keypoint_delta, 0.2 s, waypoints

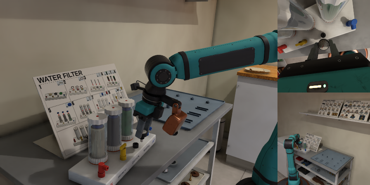R 26 358 743, -20 97 13, 54 0 84, 34. Camera 461, 1 28 96, 100 -4 0

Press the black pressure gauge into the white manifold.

R492505507504499506495500492
